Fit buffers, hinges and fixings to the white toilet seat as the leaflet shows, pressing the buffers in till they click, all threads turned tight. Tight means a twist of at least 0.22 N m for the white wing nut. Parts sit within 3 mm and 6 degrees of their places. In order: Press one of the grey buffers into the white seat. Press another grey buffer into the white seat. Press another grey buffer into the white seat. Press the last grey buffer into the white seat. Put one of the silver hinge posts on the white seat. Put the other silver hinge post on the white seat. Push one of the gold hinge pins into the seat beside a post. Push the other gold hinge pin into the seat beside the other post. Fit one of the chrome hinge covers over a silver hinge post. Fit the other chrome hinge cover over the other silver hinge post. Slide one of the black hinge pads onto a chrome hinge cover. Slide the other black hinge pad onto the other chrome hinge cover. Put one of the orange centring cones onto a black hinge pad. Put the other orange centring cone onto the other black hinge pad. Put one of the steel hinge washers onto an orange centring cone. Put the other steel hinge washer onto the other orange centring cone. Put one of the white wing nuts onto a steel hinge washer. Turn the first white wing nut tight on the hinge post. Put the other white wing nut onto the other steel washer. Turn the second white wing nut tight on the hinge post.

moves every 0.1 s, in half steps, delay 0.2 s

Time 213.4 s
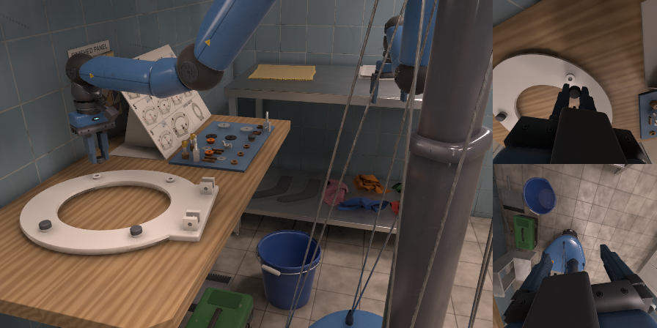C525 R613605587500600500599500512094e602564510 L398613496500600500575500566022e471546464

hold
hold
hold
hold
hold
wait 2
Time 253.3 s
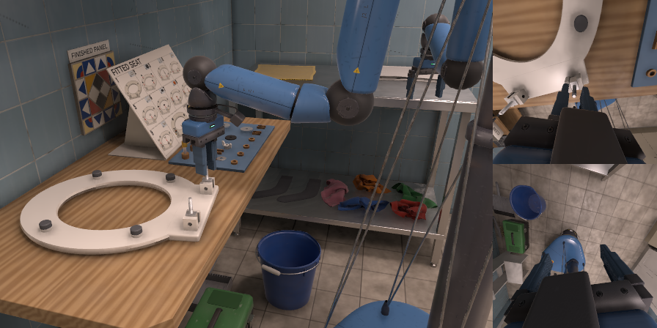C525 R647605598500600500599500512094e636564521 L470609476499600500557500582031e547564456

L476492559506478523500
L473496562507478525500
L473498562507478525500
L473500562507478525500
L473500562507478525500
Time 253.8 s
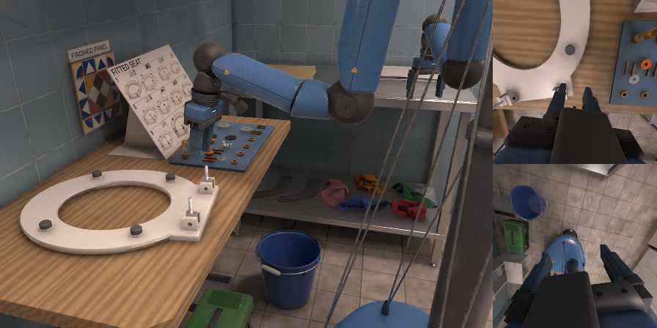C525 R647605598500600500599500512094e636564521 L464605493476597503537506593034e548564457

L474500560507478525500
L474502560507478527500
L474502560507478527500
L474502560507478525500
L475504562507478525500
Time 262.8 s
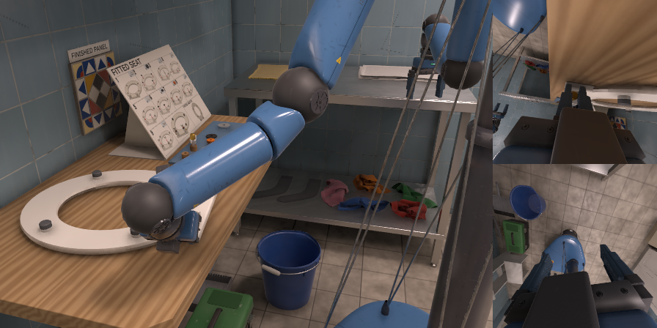C525 R647605598500600500599500512094e636564521 L464623424510571570401500514014e519553427

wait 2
L500500506
L503498514
L503498516
L503500516
L503500514
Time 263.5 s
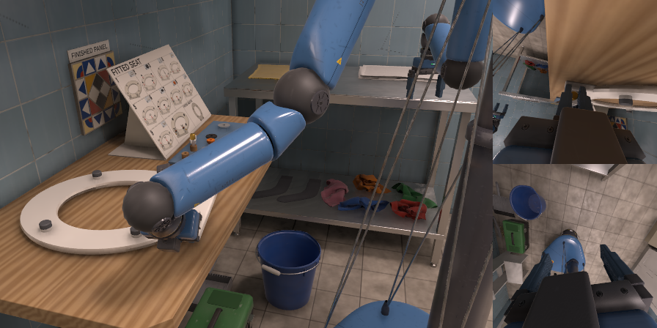C525 R647605598500600500599500512094e636564521 L465623426510571570401500514014e520554429

L502500512
L501500508
L502498506
L501498504
hold
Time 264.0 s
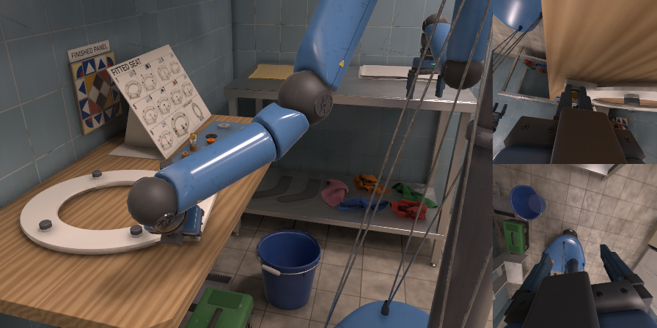C525 R647605598500600500599500512094e636564521 L465623429510571570401500514014e522555430

hold
hold
hold
L501500502500500500516
hold
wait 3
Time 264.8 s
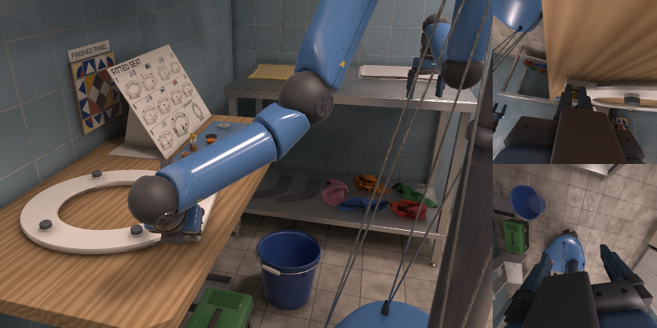C525 R647605598500600500599500512094e636564521 L465623430509571570401500514023e522555431

hold
L500494494
L499482485496500501500
L498474482488500502500
L498472488478500503500
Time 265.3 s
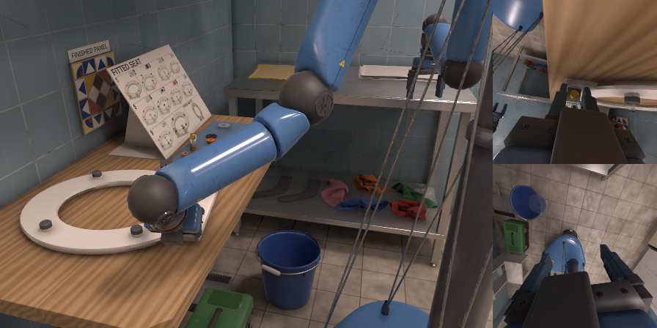C525 R647605598500600500599500512094e636564521 L465621428509572569401500513030e523555431

L498470494472500504500
L501468496467500503500
L499466498468502505500
L498466505468504507500
L495464523474510509500
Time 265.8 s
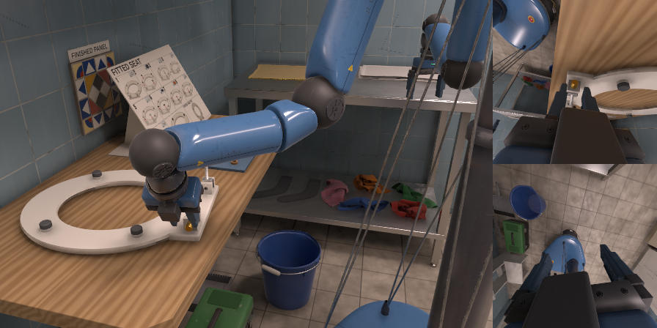C525 R647605598500600500599500512094e636564521 L465613426506588547401499514030e530560438

L491462548483520512500
L490462563488528515500
L489464567491530516500
L486472570490530514500
L487482572489530512500
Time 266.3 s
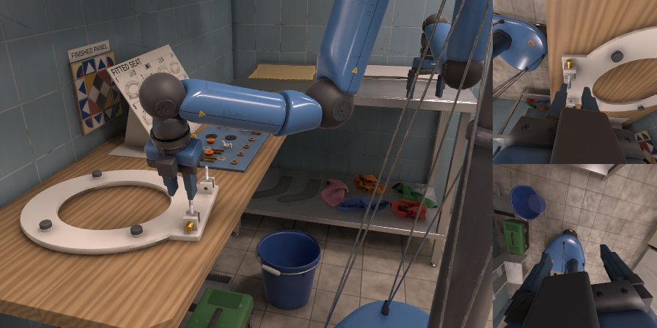C525 R647605598500600500599500512094e636564521 L462602439501595530406491534030e536562446

L488496574491530510500
L486506575490530508500
L486512575490532508500
L486514577489532506500
L485514577489532504500
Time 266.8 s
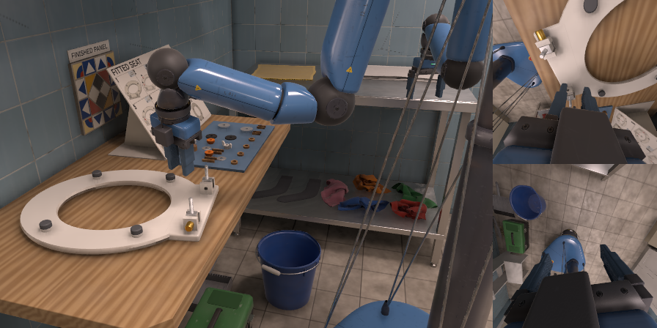C525 R647605598500600500599500512094e636564521 L459602460500598519422488561030e537562452

L485514577489532504500
L485514577491532503500
L485514577490532501500
L485514573488532502500
L486512570489530504500
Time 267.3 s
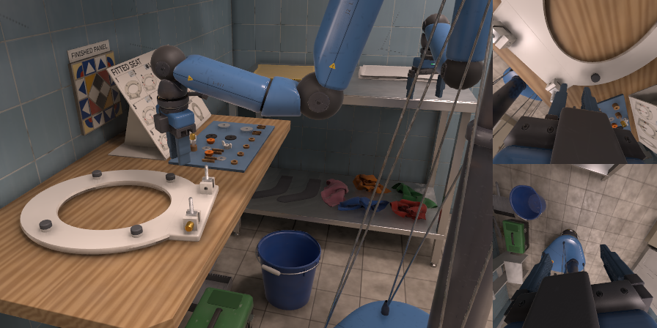C525 R647605598500600500599500512094e636564521 L455606482501600508445494583030e531561459

L489510559492524503500
L491506541494518502500
L495502523496510501500
L499500509
hold
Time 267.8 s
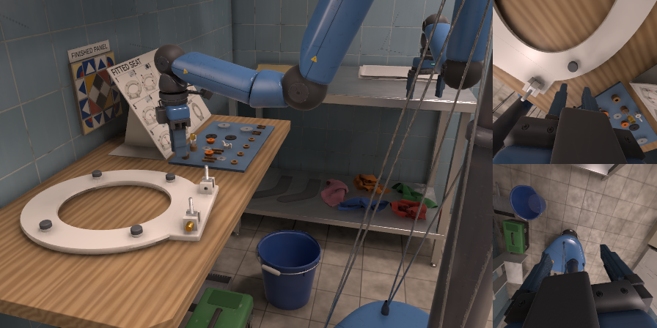C525 R647605598500600500599500512094e636564521 L452608496500600500463500593030e526558466

hold
L500500500 B502498498
B508494492
L501500502 B517489484
B524484478
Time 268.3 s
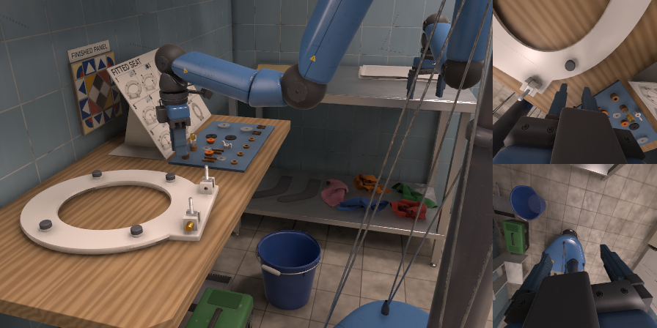C525 R648604598500600500599500511094e636564522 L452608499500600500464500593030e525558468

B529480474
B530479473
B528480474
B522484478
B515490485
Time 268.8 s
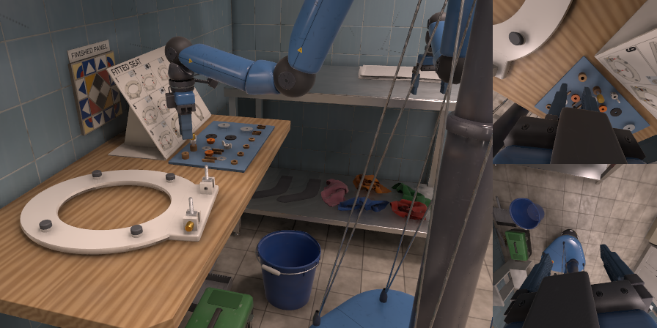C525 R658605614500600500600500501094e639564538 L453609534500600500474500596030e523558495

B506496494
hold
hold
hold
hold
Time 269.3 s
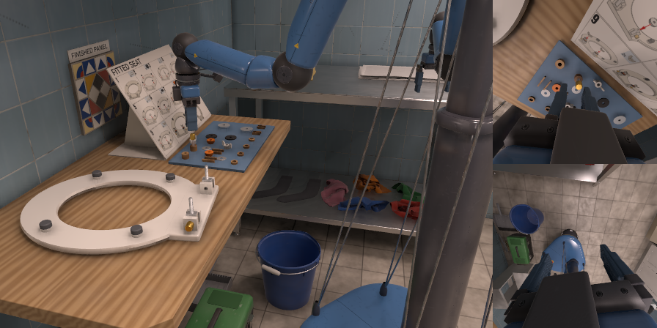C525 R661605616500600500600500499094e640564542 L455608541500600500476500597030e523558502

hold
hold
hold
hold
hold
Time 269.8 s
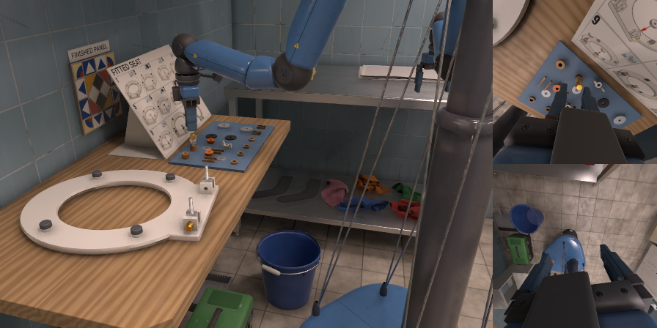C525 R661605617500600500600500499094e640564542 L455608542500600500476500597030e523558502

L499500498502506506504
L498500501502512512500
L501500502501518516500
L499500503503522520500
L499500503505524521500
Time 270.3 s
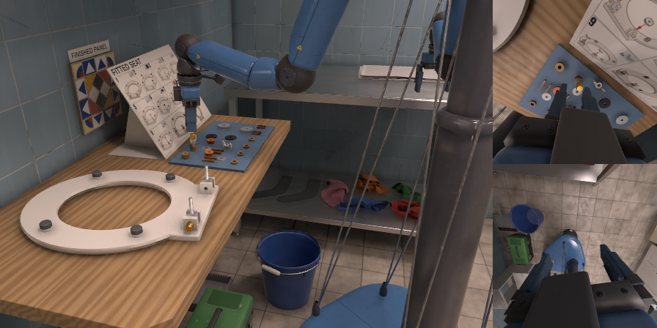C525 R661605617500600500600500499094e640564542 L454609542492600502485497599034e527560500

L498498501506524523500
L498498501504524524500
L499500503504524524500
L499500504506524523500
L499498504506524523500
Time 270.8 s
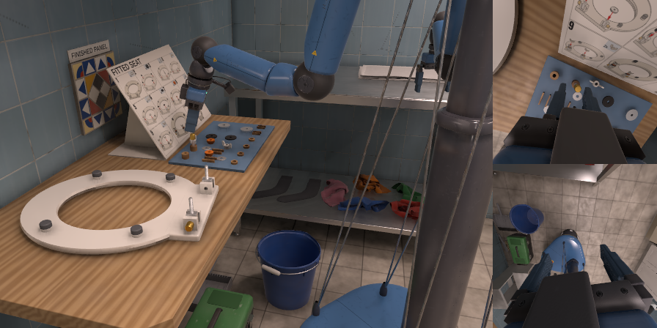C525 R661605616500600500600500499094e640564542 L454608542472595511509492599034e538563494

L499498503504524524500
L499498503504526524500
L501498502504526524500
L501498502504524524500
L499498504506524523500
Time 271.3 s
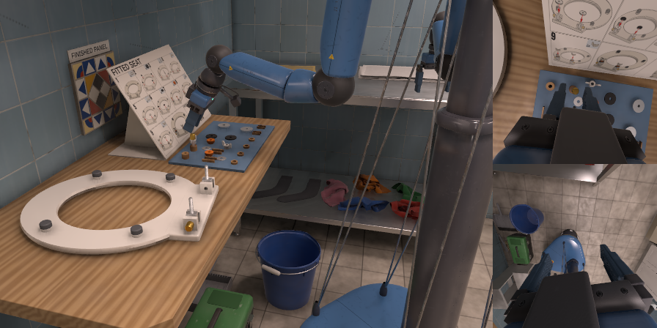C525 R661605616500600500600500499094e640564542 L454608543454585525538493592034e548564488

L499498504506524523500
L501498504505524521500
L501498504505520520500
L501498502503514516500
L503500501501510510500
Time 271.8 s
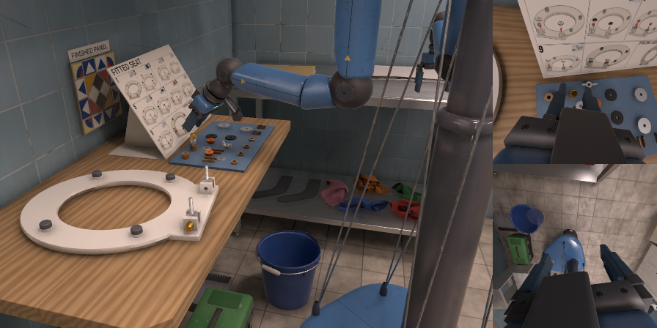C525 R661605617500600500600500499094e640564542 L454607544445574539556498583034e556564483

hold
L501500502501502502500
hold
hold
hold
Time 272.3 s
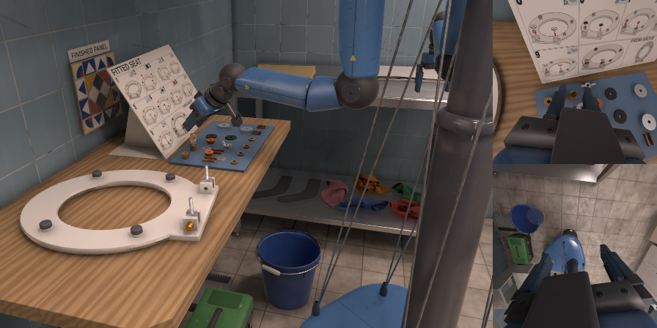C525 R661605617500600500600500499094e640564542 L454608545443570543560500580034e558564482

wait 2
L495518504
L490534508
L492534507
L497526503
L502514499
hold
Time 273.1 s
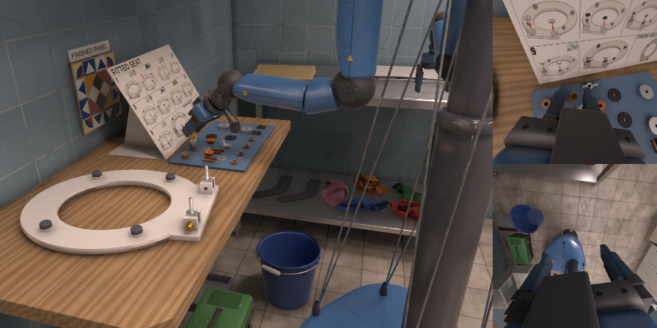C525 R661605617500600500600500499094e640564542 L452614546443571543560500580034e556564483

L502500499
L500500500500500500466
hold
hold
hold
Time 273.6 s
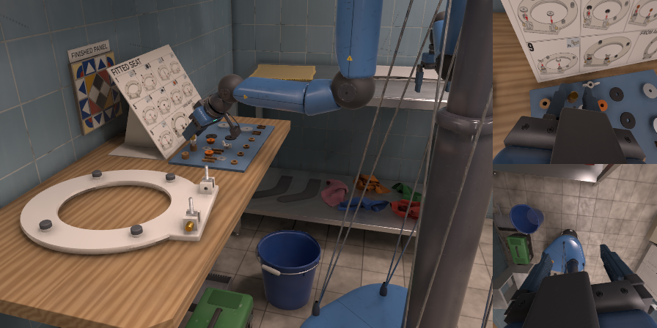C525 R661605616500600500600500499094e640564542 L453615546443570543560500580034e556564483

hold
hold
L500496500
L501474497
L502456495497502499500
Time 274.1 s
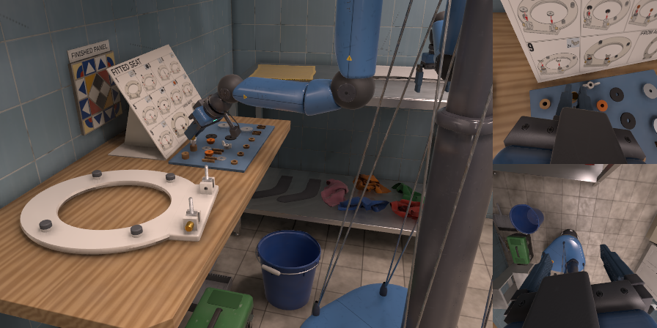C525 R661605617500600500600500499094e640564542 L453615546443571543560500580014e556564483

L507468485487508494500
L512488475478512491500
L513502470473514488500
L514508468470516487500
L515508465470516487500
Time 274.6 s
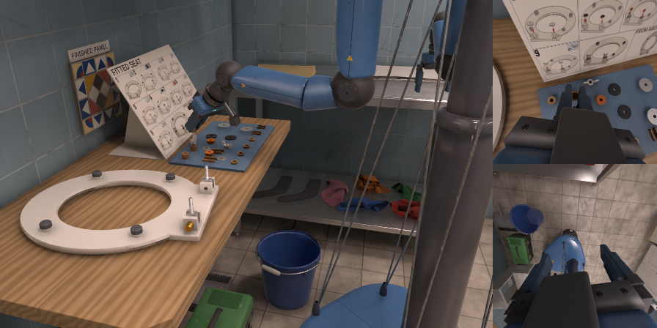C525 R661605616500600500600500499094e640564542 L455609541451580536567507574014e555564484

L515508465469516485500
L517508462469516485500
L517508462470516487500
L515508465468516488500
L517508464468516488500
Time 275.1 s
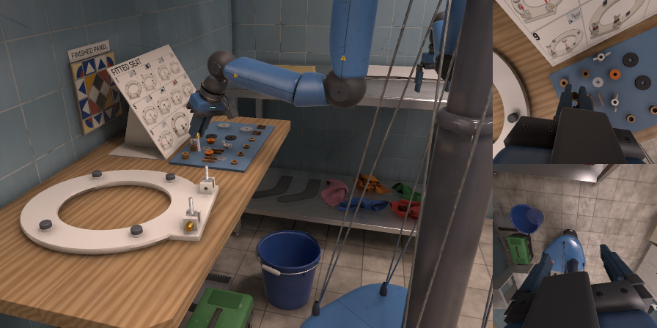C525 R661605617500600500600500499094e640564542 L459611532465592519578517560014e551564486

L515506463470516487500
L515506463470516487500
L517508464470516487500
L517508464470516487500
L515506463470516487500
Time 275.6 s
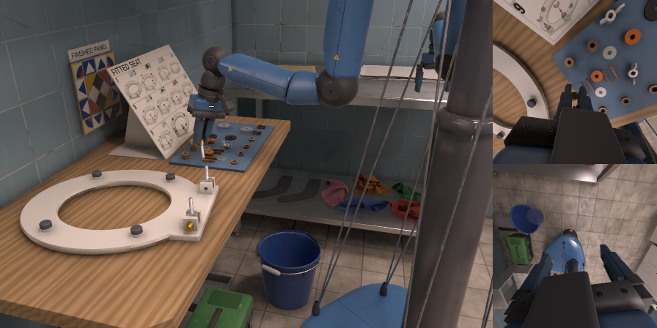C525 R661605617500600500600500499094e640564542 L463613522478597495589522541014e547564488

L514508461469516485500
L514508461469516485500
L515508463470516487500
L513506464470516487500
L515506463470516487500
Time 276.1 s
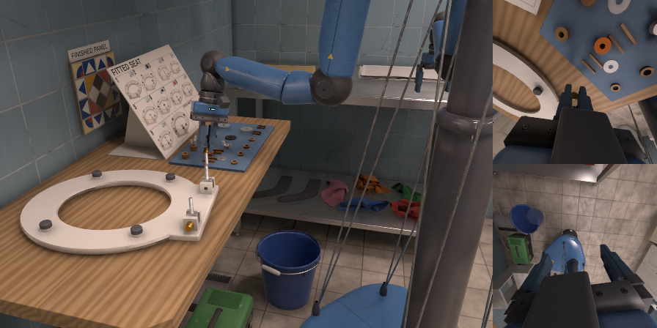C525 R661605617500600500600500499094e640564542 L468616510488594467597518518014e544564490

L515506463470516487500
L515508463468516488500
L513506464468516488500
L511506464470516487500
L508508470473516488500
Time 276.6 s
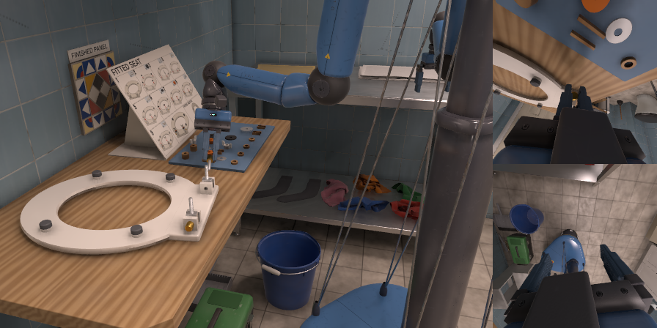C525 R661605617500600500600500499094e640564542 L471618501492583445600510500014e543564490

L509510476475514490500
L507518483485508494500
L503522490
L502516495
L502508499
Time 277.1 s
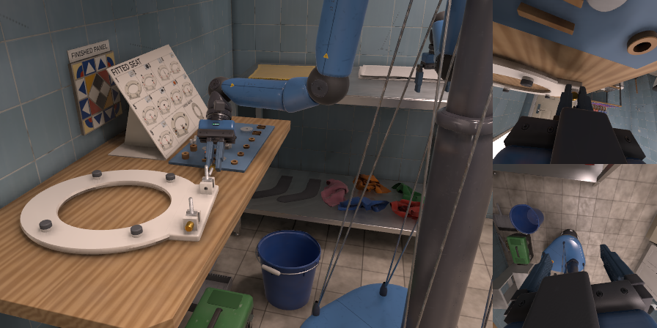C525 R661605617500600500600500499094e640564542 L473622494491570430599500487014e543564491

L500504500
hold
hold
hold
hold
hold
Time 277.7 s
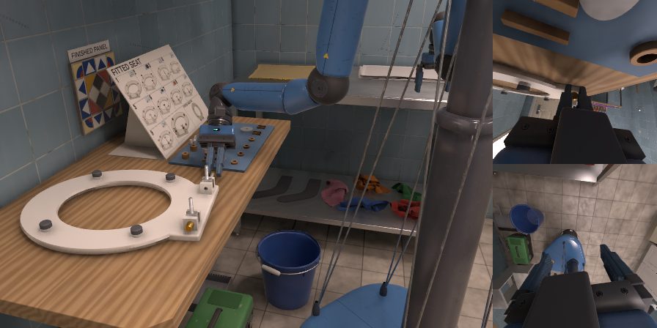C525 R661605617500600500600500499094e640564542 L473623493491571430599500488014e543564491

hold
L499498498
L499498496
L500500494
L499500492
L499498492
L499498492
L499500490
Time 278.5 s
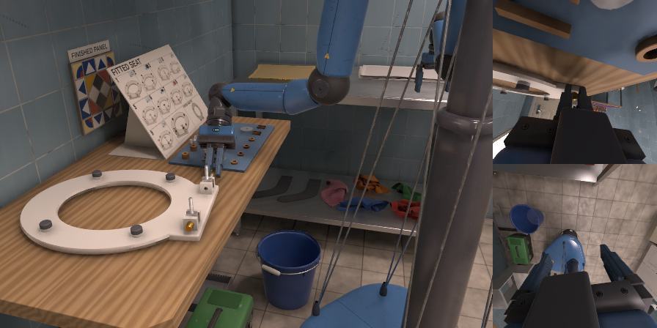C525 R661605617500600500600500499094e640564542 L473623492491571430599500488014e544564490

L499500490
L499500490
L499500490
L499500492
L499498492
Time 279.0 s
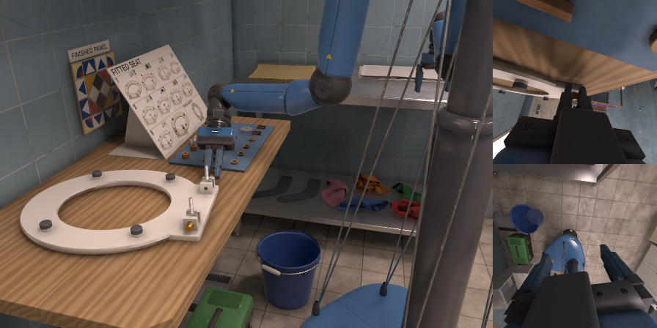C525 R661605617500600500600500499094e640564542 L473623489491571430599500488014e545564490

hold
hold
hold
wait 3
L499500492
L499500485
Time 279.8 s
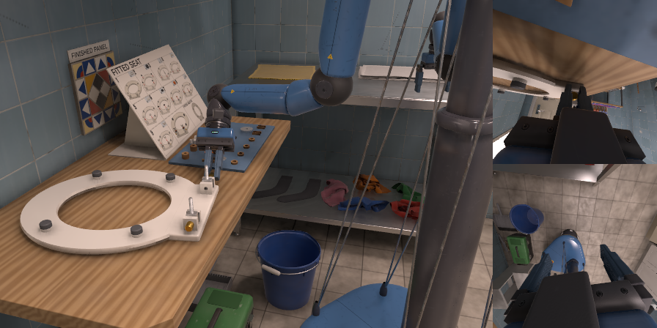C525 R661605617500600500600500499094e640564542 L473623488491571430599500488014e545564489

L499500485
L499498485
L499498485
L500500487
L499500492
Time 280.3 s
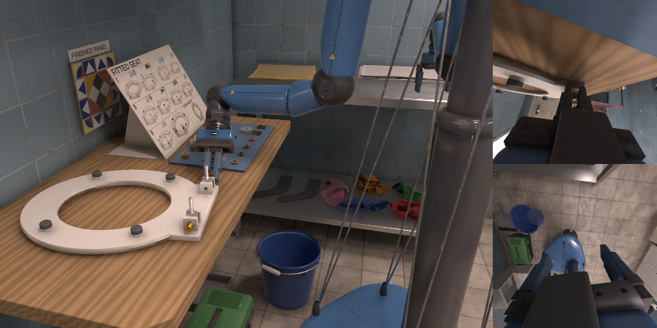C525 R661605616500600500600500499094e640564542 L472623484491571430599500488014e546564488

L498500494
hold
L499498498
hold
L501500497
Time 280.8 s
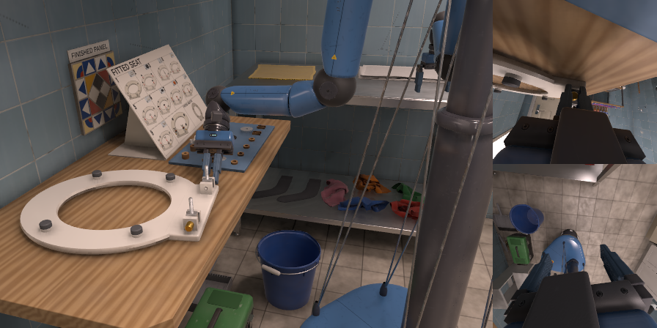C525 R661605617500600500600500499094e640564542 L472623483491571430599500488014e546564488

hold
hold
L501500497500500500516
hold
hold
L499500498
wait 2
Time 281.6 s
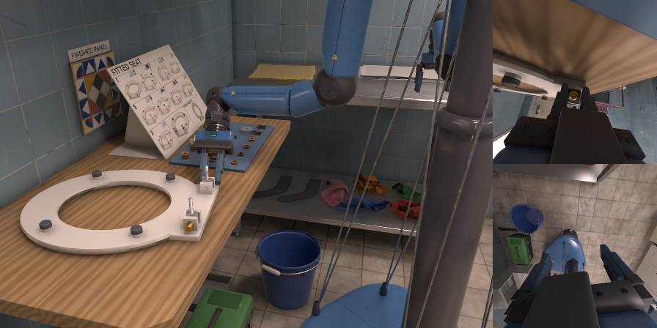C525 R661605616500600500600500499094e640564542 L472623482491571430599500487030e547564488

L500494506502500499500
L501482515504500499500
L501472516512500498500
L502470512525500498500
L503468508533500497500
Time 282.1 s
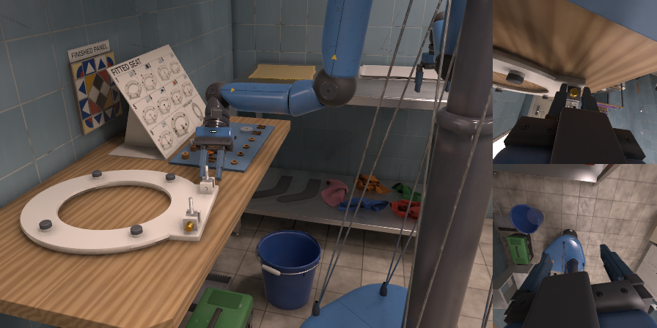C525 R661605617500600500600500499094e640564542 L472619485492576435599500487030e547564488

L503466508535500496500
L501456508533500497500
L503444508526500502500
L507452525521492505528
L513478557515480506500
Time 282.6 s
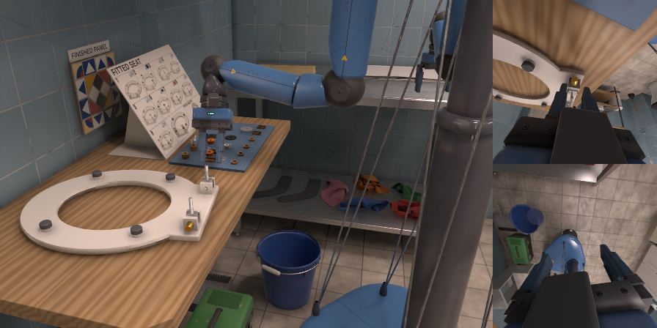C525 R661605616500600500600500499094e640564542 L473608487493591459599502487030e552564485

L517498579513470506500
L520508588515468506500
L521512592515466506500
L521514592515466507500
L521514590515466507500
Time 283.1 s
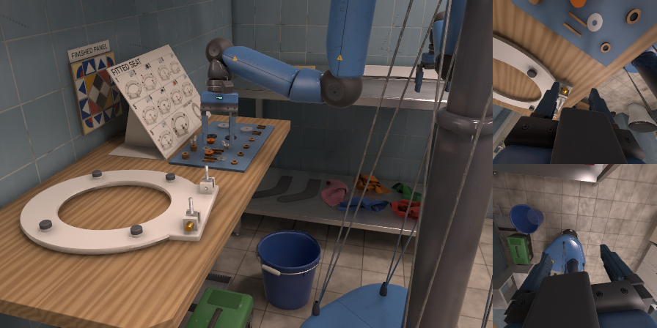C525 R661605617500600500600500499094e640564542 L478607508496595470599508514058e549564487

L521512590515466506500
L521512592517466505500
L520514595517466507500
L520518595515466506500
L521520596511464502500
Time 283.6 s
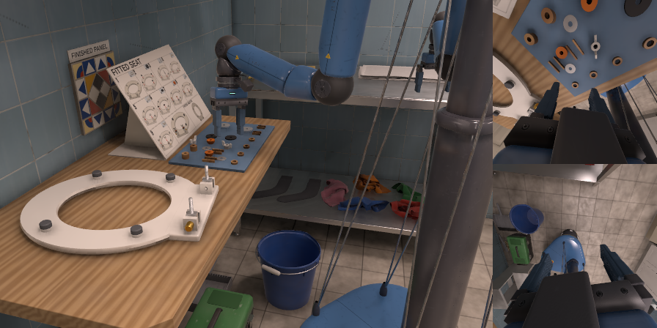C525 R661605616500600500600500499094e640564542 L484610533497599483588510546058e545564491

L520520599509464501500
L520522599511464500500
L522524598511464500500
L522522598509464501500
L519520597511464500500
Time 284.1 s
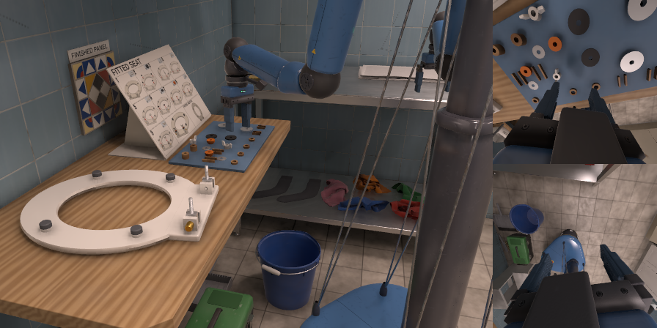C525 R661605617500600500600500499094e640564542 L490616563500600493565506576058e539562502

L517520591511466502500
L516518575509474501500
L511512551504482501500
L505506528503490501500
L502502512503496501500
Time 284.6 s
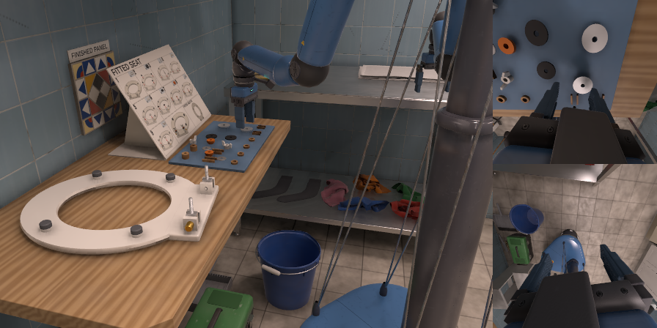C525 R661605617500600500600500499094e640564542 L495621583500600499544501590058e535558514

L499500504502498499500
hold
hold
hold
hold
hold
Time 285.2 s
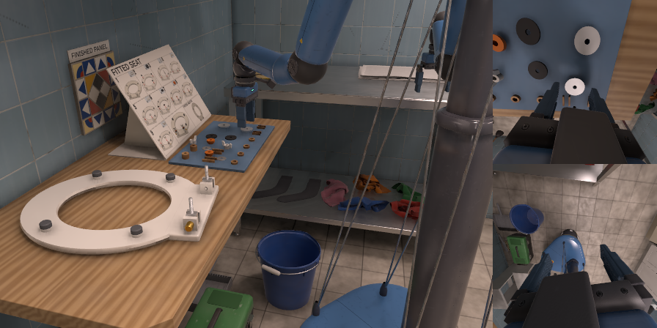C525 R661605617500600500600500499094e640564542 L495621584500600500543500590058e534558515

L502514499
L502526499
L502526499
L500520500
L500510500
hold
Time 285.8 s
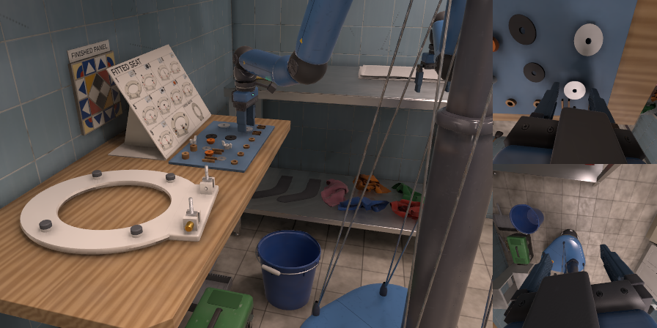C525 R661605617500600500600500499094e640564542 L495626584500600500543500590058e534558515

hold
L499500498500500500460
L499500498500500500460
L500500500500500500460
hold
L500498500500500500460
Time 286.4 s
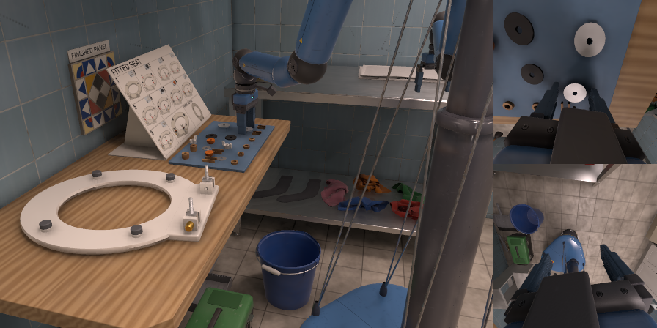C525 R661605617500600500600500499094e640564542 L495627584500600500543500590053e534558515

L500498500500500500490
L501488496500500500490
L498466488500500500490
L494458464
L488466428
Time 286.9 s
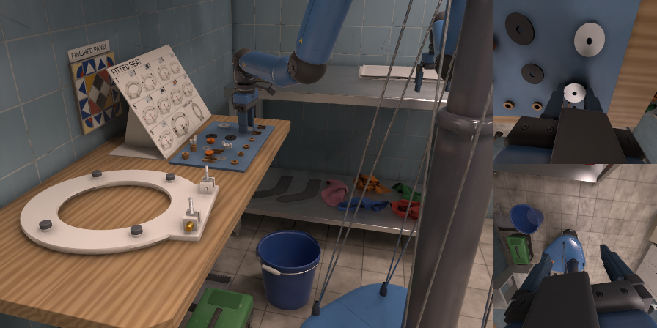C525 R661605617500600500600500499094e640564542 L495623583500600500543500590040e535558514

L483476402
L482480392
L482482392
L480482393
L480482393
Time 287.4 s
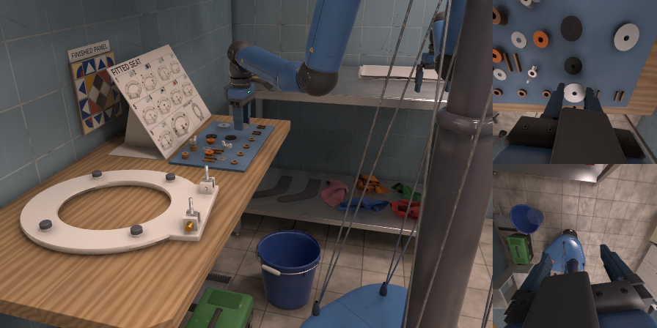C525 R661605616500600500600500499094e640564542 L490616558500600501543499590040e542563497

L482484394
L482484392
L480482393
L480482393
L481482390
